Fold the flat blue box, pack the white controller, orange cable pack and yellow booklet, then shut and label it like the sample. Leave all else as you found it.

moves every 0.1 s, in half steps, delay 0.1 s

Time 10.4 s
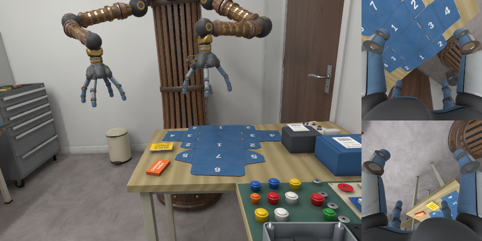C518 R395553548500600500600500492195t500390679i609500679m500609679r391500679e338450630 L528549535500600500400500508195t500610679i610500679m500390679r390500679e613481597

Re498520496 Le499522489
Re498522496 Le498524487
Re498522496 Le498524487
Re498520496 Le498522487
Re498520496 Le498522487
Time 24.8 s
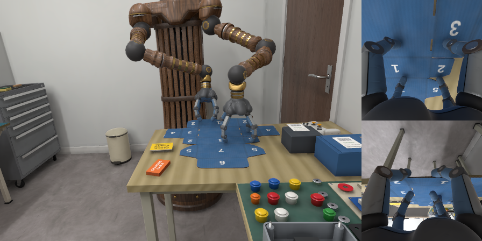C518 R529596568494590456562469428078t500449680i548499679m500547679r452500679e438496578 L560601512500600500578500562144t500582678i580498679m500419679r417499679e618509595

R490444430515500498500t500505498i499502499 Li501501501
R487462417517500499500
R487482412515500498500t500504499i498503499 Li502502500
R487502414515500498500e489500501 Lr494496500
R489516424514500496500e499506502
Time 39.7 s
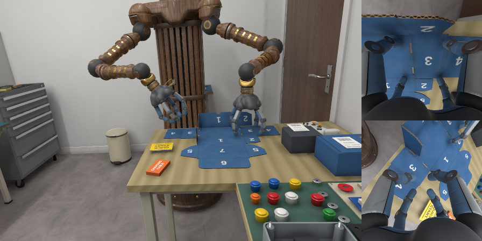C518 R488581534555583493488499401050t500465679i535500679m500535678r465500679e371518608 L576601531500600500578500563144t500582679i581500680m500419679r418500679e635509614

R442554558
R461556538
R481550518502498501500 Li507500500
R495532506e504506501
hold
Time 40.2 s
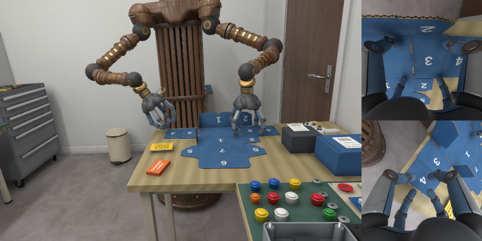C518 R475593546553584493488499401050t500465679i535500679m500535678r465500679e361525622 L575601531500600500578500563144t500582679i581500679m500419679r418500679e635510614

hold
Li507500500
Lr498495500
hold
hold
R501500498
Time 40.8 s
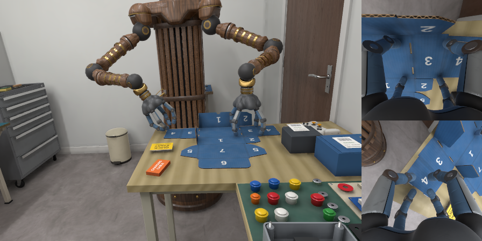C518 R475595547553585494489500401050t500465679i535500679m500535678r465500679e362524621 L576601531500600500577500563144t500582679i582500678m500418679r418500679e635509614

Li507500501
hold
hold
R501512498 Lm500500501
R504524495500498500500 Lr498495501
R510520495
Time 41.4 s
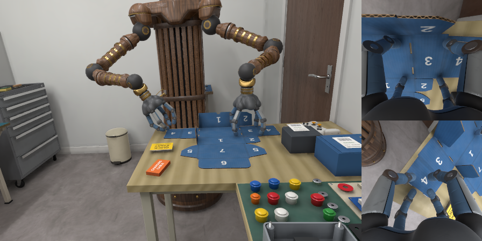C518 R475596546553585494489500401050t500465679i535500679m500535678r465500679e362525621 L576601531500600500577500563144t500582679i582500679m500418679r418500678e635510614

R514508496 Li508500501
R515500498 Lm500499500
R520498499
R518490500
R516478500r504502500
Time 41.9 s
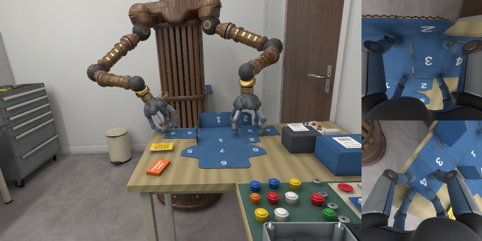C518 R477598545552585494489500401050t500465679i535500679m500535678r462499679e365525619 L575601531500600500577500563144t500582679i581500679m500419679r418500679e635510614

R516466500r508501498e499488489 Lm501499500
R518456500r512502497e499482486 Li509499500
R530450499r515502496e507482480
R538450499r518502495e513484476 Lr499495501
R540462497r521503494
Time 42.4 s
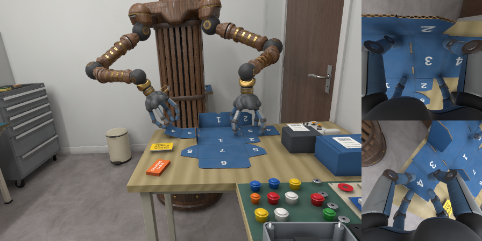C518 R480588545551586494489500401050t500465679i535500679m500535678r454499682e365521615 L575601531500600500577500563144t500582679i581500679m500419679r418500679e635510614

R530480499r522503493 Lm501498500
R500506503r517503495 Lr499494501
R464530505 Li509499500
R452554506r501502500e480528541 Lm500499499
R461566505r492499503e489528533
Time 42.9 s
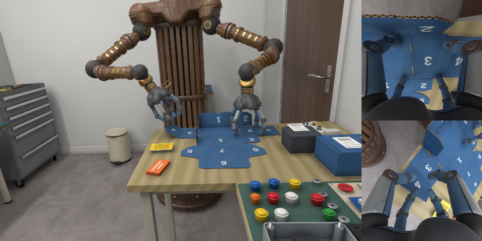C518 R481585545552585495490500401050t500465679i535500679m500535678r477501675e364520615 L576601531500600500577500563145t500582679i582499679m501418679r419499679e636509614

R492550503r489498504 Lm499500500
R525526498 Lm499501500r498496500
R555506495r494499502
R568494493r496500501e541500459 Lr498496500
R563484494499500502500e536492459
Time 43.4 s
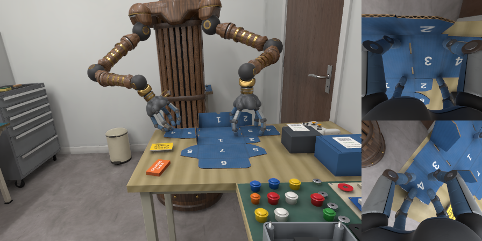C518 R483596545553585495490500401050t500465679i535500679m500535678r467500679e367526617 L576601531500600500577500563145t500582679i582500679m500418678r419499679e635509614

R552474495495500503500r499500500e529488467 Li508500501
R538462499492504506500r501500500e519482472 Lm500501501r497496501
R528452501489508509500r501500500e511474472
R527444502487506512500
R533438502485502514500
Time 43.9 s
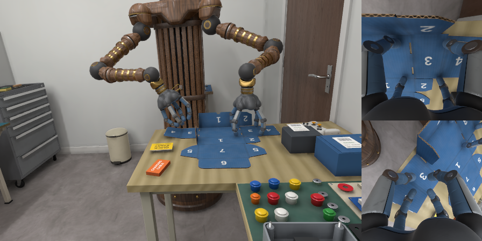C518 R495588544548587489487494401050t500465679i535500679m500535678r465500679e374521608 L576601531500600500577500563144t500582679i582500679m500418679r418500678e635510614

R543432500484502515500
R552430501483502514500e543454447
R559436499484502512500e553454445
R564446497484502512500e563460446 Li508500500m500501500r497496501
R562466499485502511500e566472454
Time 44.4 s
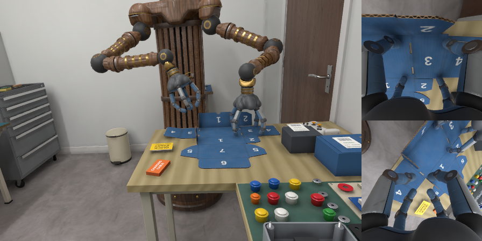C518 R508570543536590474486477404050t500465679i535500679m500535678r465500679e384510595 L576601531499600500577501563144t500582679i582500679m500418679r418500679e635509614

R554484499489502509500
R531494498
hold
hold
hold
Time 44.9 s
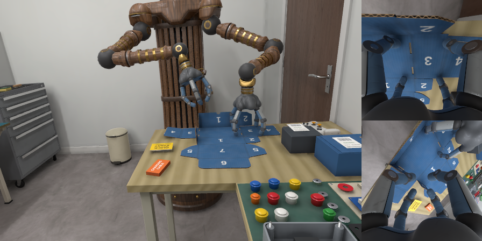C518 R519565542530589467487469406050t500465679i535500679m500535678r465500679e396505587 L576601531500600500577500563144t500582679i582500679m500418679r419500679e635510614

Lr497496501
hold
R489504501501500498500 Lm500501499
R472512502504500495500
R448522505508498491500e445518532
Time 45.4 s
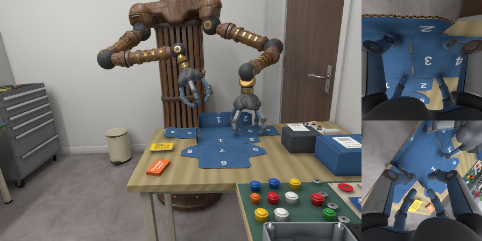C518 R517566542531589467487470406050t500465679i535500679m500535678r465500679e395506588 L576601531500600500577500563143t500582679i582500679m500419679r419500679e635510614

R427532505512496489500e425524546 Lm500499500r496496501
R415538506515496486500e420528558 Li507500501
R414540507516496488500e425530562 Lm500499501
R413540506516496488500e430526561
R414542507516496488500e438524562
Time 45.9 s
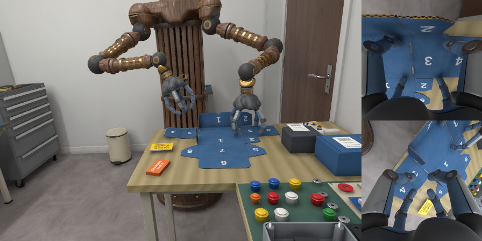C518 R497575544541589480488483402050t500465679i535500679m500535678r465500679e376512601 L576601531500600500577500563144t500582679i582500679m500418679r418500679e635509614

R414540504516496488500e445522560
R417542504516496488500e454524558
R429546505513498488500e469524547
R452548503509498492500 Li508500500
R476550503
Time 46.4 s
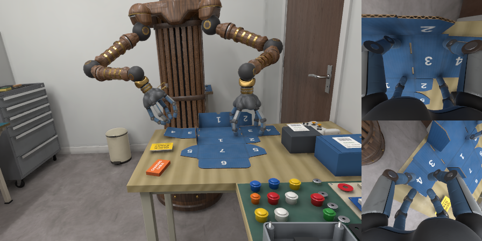C518 R476587546552585493489498401050t500465679i535500679m500535678r465500679e361519618 L575601531500600500577500563144t500582679i581500679m500418679r418500679e635510614

R490546502503500500500
R499532502
R500514500
hold
Lm500500499
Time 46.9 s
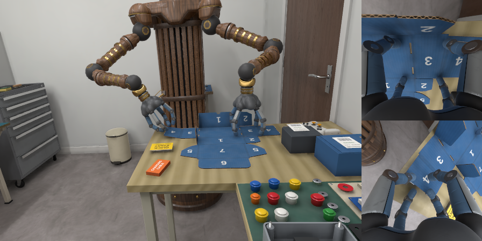C518 R474596546553585494490500401050t500465679i535500679m500535678r465500679e362524621 L576601531500600500577500563144t500582679i582500679m500418679r418500679e635510614

hold
R504504501
R508514499
R514514499 Lm500500501r497496500
R517506499
R515496498e508494485
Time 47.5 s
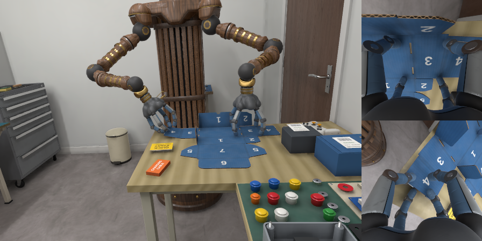C518 R476598546553585495490500401050t500465679i535500679m500535678r465500679e363525621 L576601531500600500577500563144t500582679i582500679m500418679r418500679e635510614

R513486498
R514478499
R517474499
R524476497
R537482498
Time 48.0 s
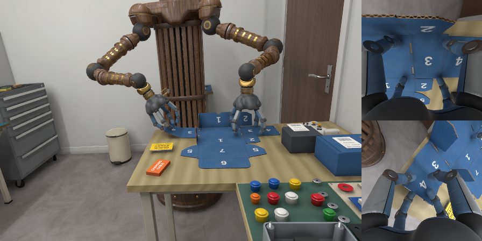C518 R480593545553585494490500401050t500465679i535500679m500535678r465500679e365524617 L576601531500600500577500563144t500582679i582500679m500418679r418500679e636510614

R548494497
R552508495e536502471
R545504497499502502500
R534486498493502505500r501500499
R525466498491504508500
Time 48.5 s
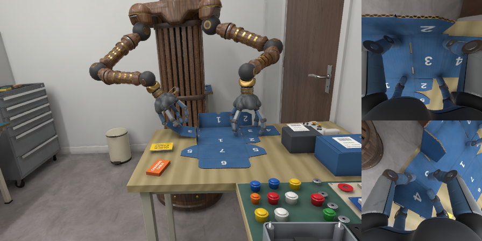C518 R492592544552585494489499401050t500465679i535500679m500535678r464500680e372523611 L576601531500600500577501563144t500582679i582500679m500418679r418500679e635510614

R524454500489504509500r503500499 Li508500501
R527448502487502512500
R531446504484498512500r504501499e517460462
R537442503484500512500e526458459
R545436500485504511500r504501499e538460454
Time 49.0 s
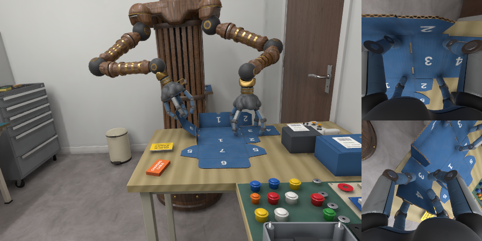C518 R500579544542589482489485402050t500465679i535500679m500535678r464500679e376516603 L576601531499600500577500563144t500582679i582500679m500418679r418500678e635510614

R555438498487506512500 Lm500500499
R561448497487504512500r503500499
R561462497486504509500 Li509500500r497496501
R555480498488502508500e560480465 Lm500499500
R540492497492502506500 Lm500500501
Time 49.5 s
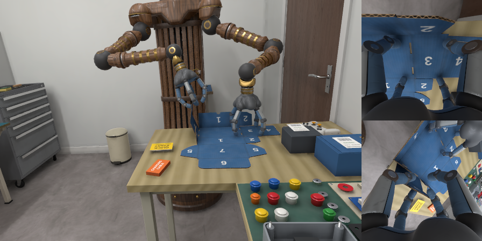C518 R515566543532589469486472405050t500465679i535500679m500535678r466500679e390507590 L576601531500600500577500563144t500582679i582500679m500418678r418500679e635510614

R517496499
Rr502500499 Li508500500
hold
R499500502
hold
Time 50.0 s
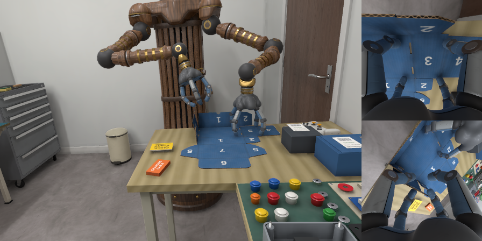C518 R519565542530589466486469406050t500465679i535500679m500535678r466500679e396504587 L576601531500600500577500563144t500582679i582500679m500418679r418500679e635510614

R499498502 L495518506t500497500i501500500m500503500r501498501
R482484503 L495500506t500492500i493500500m500508500r508499500
R466470505500498500500 L495472506t500489500i488500500m500512500r512500500
R462466507500496503500r501499499 L495430506t500491500i488500500m500512500
R466472505502492504500 L498400509i488500500m500512500r512501500e518452495
R484492500503486508500e499470492 L506400527500500500500t500493500i488500500m500512500r512500500e527448505
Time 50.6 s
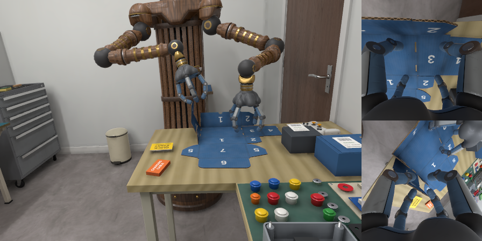C518 R513560542530589467488469406050t500465679i535500679m500535678r467500678e391502588 L575595531500600500578500563123t500571679i572500679m500429679r428500679e637507614

R501512490507478514500r499500501 L516414549t500489500i488500500m500512500r512500500
R509520484510472516500r498501501 L526444571502496501500t500488500i488500500m500512500r512500500
R510522485510470516500 L534474586502494501500t500488500i488500500m500512500r512500500
R508522485508470518500 L538494597502494501500t500488500i490500500m500505500r505500500e542500579
R506524487508470518500 L537504601503492500500t500495500i495500500m500505500r505500500e538504584
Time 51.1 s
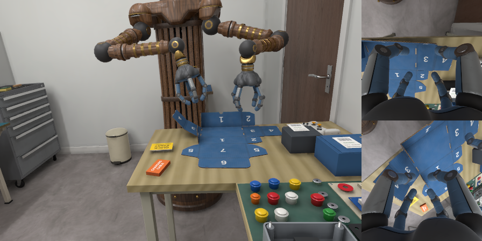C518 R513563540525595479513475404050t500465679i535500679m500535678r466500678e395495584 L580576546500600499576501565089t500556679i554500679m500447679r446500679e648498626

R506522487508470518500 L535510597503492500500i499500500m500502500r501500500e533506584
R508522485508470518500 L531516589503494500500t500496498i493500498m500509498r509500498
R508524485508470518500 L523528562501496498500t500497500i499500500m500501500r502500500
R509524487508468518500 L511534533t500497499i496500499m500504499r504500499
R510522485507468517500 L502524513503498500500t500493498i490500497m500510497r509500497
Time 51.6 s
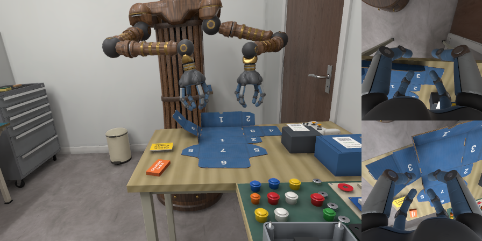C518 R515570536512599492544488411050t500465679i535500679m500535678r465500678e410490579 L589580569500600499572501569073t500548678i546500678m500455678r454500678e656500649

R513522482507470514500e567488487 Lt500500501i502500501m500498501r499500501
R519522482505468512500 L497498503500500500500
R526520483502466507500 Lm500493502r494500502
R531520482500464503500 L500498503
R534518479499464502500 Lt500501500
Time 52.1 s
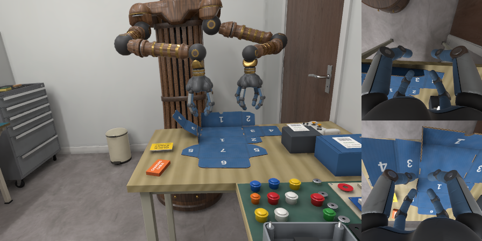C518 R520576531501600500570500429050t500465679i535500679m500535678r465500678e427489576 L590583571500600500572500570074t500547679i547500679m500453679r453500679e656502651

R535520478497464500500
R535526478498466499500
R527546484498472499500e559520506
R518566489497480500500e552530511
R510576495497490500500e539540516
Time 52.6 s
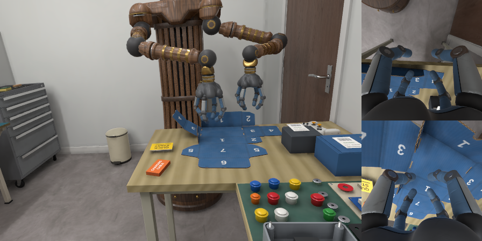C518 R530585525500600501589501455050t500465679i535500679m500535678r465500678e442492577 L590583570500600500572500569076t500548679i548500679m500452679r452500679e656502651

R502572501e529540515
R497554503498500499500e518530513
R497534503
R496524502
R497522503
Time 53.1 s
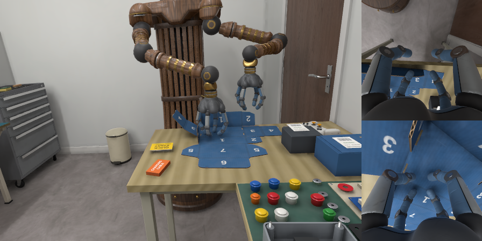C518 R531601524500600501592500460050t500465679i535500679m500535678r465500678e448500580 L590583570500600500572500569076t500548679i548500679m500452679r452500679e656502651

R497524503
Rm500500501
hold
Rt500503499i495500499m500496499r505500499
Rt500506498i491500497m500492497r508500497
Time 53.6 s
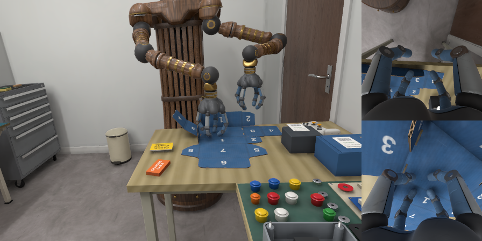C518 R531601524500600500591501460050t500465679i535500678m500534678r465500678e449501581 L590583571500600500572500569076t500548679i548500679m500452679r452500679e656502650

Rr508500497
R499522502
L500500500
L501500498
hold
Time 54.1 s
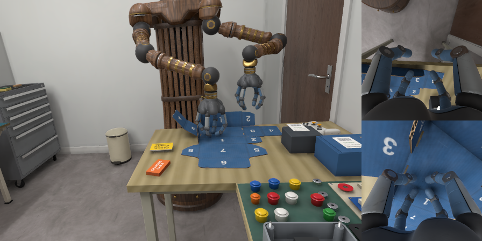C518 R531602524498600501591502459039t500468676i526500676m500527675r473500675e451501581 L590583571500600500572500569076t500548679i548500679m500452679r452500679e656502650

Ri501500500m500501500r499500500
Rm500501501
Rt500502500r499500501 L507500501500502500500
Rt500503500 L521506500500506500500
L525514495500506500500
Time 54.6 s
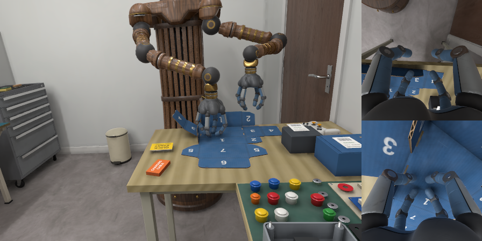C518 R531602524497600501591503459039t500468677i527500676m500527675r473500676e451501581 L591583570500600500573500569076t500548679i548500679m500452679r452500679e656502651

L516524490
L508524473
Rt500503500 L507512450500498500500
L500502436500492500500e484500446
Ri501500501m500502501 L483500435498484499500e477504438
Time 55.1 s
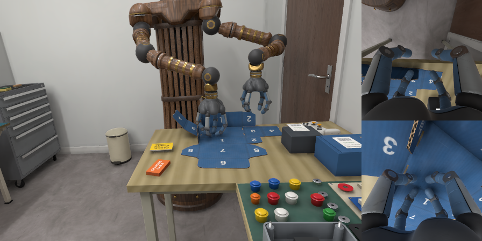C518 R531602524498600501591502459038t500469676i527500675m500526675r473500676e451501581 L595587562499600500573501568075t500548679i548500679m503453679r452500679e655503648

Rt500500501i502500501m500503501r498500501 L468502440500478497500
L450502451501476498500m497498500
Ri503500501m500504501r497500501 L441502464501476498500m497497501
Rm500504502 L442500481500478497500m498496501
L449498495498478499500m500496501
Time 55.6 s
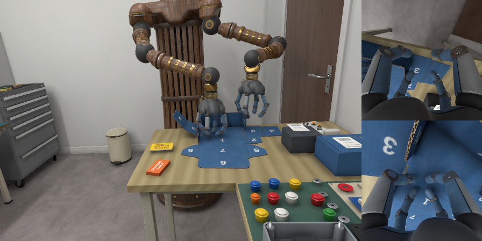C518 R531602524498600501591502459039t500469676i527500676m500527675r473500676e451501581 L585588549499600500558500581074t500548679i548500679m498454679r452500679e648506632

Rt500501501i501500501m500501501r499500501 L456498504498476499500m501496501
Ri500500501 L461500511500476500500e486514485
L461500514500476500500m502498500
L463500515500476500500m503499500
Ri501500501m500502501r498500501 L468500515500476500500
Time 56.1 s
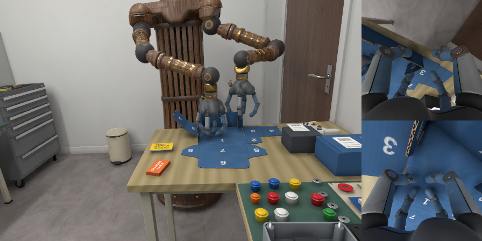C518 R531602524498600501591502459039t500469676i527500676m500527675r473500676e450501581 L573588550500600500538500593077t500548679i548500679m498451679r452500679e643511628

Rt500500501i502500501m500503501 L474498515500476500500m503500500
Ri503500501m500504502r497500501 L476498516500476500500m503500500
Rt500499502r496500502 L477500514500476500500i500499500
Ri504500502 L478500513500474500500m502501500
L480500514500474500500m502502499
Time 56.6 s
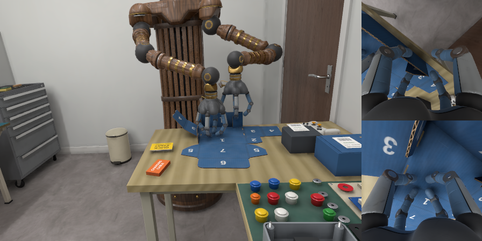C518 R531602524498600501591502459039t500469677i528500676m500528676r472500676e450501581 L566588554500600500514500599078t500548679i548501679m500450679r452500679e640517628

Rm500504502 L480500514502476501500i500498500e492516501
Rt500498501i504500502m500505502r496500502 L481500513502476501500e492514501
Rr495500502 L483498514500476500500m501502500
Rt500498502i505501502 L484498512500478500500i505498501
Ri504501502r496501502 L486500509500484500500m500503500
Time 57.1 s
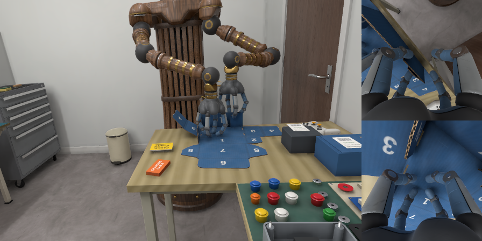C518 R531602524498600501591502459040t500468677i528499676m500528676r472499676e450501581 L562588558500600500491500600077t500548679i544500678m502451679r452500679e638522629

Rt500500501i502501501m500503501r497501501 L492500506500488500500i505498501m499503499
Rt500499501i502500501 L492500506500488500500m499503499
Ri503500502m500503502 L492500506500488500500
L492500506501488498500m499505499
Rt500500501i502501501m500502501r498500501 L492502506501488498500i505497501m498507499
